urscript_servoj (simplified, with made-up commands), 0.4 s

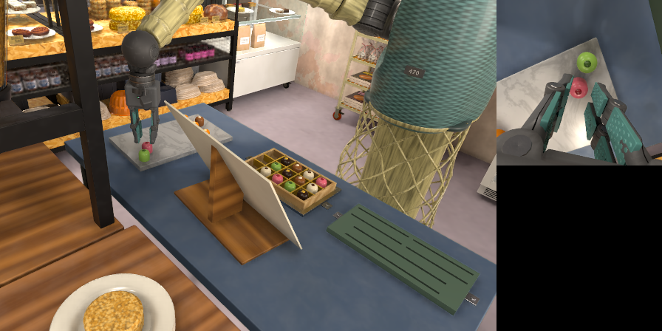R joints 113 44 41 72 -62 -66 -25, 881 -475 73, 0 1 -100, 64 -77 -1, 28. Torso joints 659. Camera 1456 272 586, -69 -48 -54, -61 78 10
servoj([1.9710, 0.7644, 0.7188, 1.2631, -1.0759, -1.1466, -0.4344])
rq_move(191)
set_torso([0.659])

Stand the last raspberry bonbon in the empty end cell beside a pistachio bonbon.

servoj([1.9738, 0.7636, 0.7163, 1.2686, -1.0805, -1.1405, -0.4266])
